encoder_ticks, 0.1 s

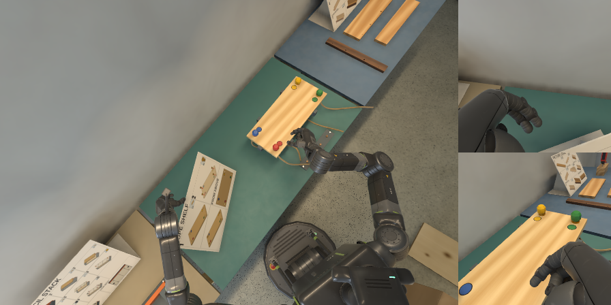R joints 59 44 -41 120 26 -103 116, 541 -239 1112, 58 33 -74, 50 -87 0, 17, tips 15 24 125, 15 69 126, 7 44 74, -10 41 66, -22 39 60. L joints 103 51 -77 80 77 -84 83, 597 314 1190, 16 -48 -86, -70 -67 25, 44, tips 15 -17 124, 23 -76 126, 6 -76 125, -10 -40 67, -22 -39 60. Torso joints 327. Base. Camera 288 112 2162, 33 -8 -94, -57 -81 -13
2721,2549,1577,3414,2345,877,3366,17,15,24,125,15,69,126,7,44,74,-10,41,66,-22,39,60,3225,2632,1167,2955,2923,1087,2997,44,15,-17,124,23,-76,126,6,-76,125,-10,-40,67,-22,-39,60,327,0,0,2048

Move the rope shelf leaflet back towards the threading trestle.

2721,2550,1577,3415,2345,877,3366,17,15,24,124,15,70,126,6,44,73,-10,41,65,-21,39,59,3225,2633,1167,2957,2923,1087,2997,44,15,-17,124,23,-76,126,6,-76,125,-10,-40,67,-21,-38,60,327,0,0,2048
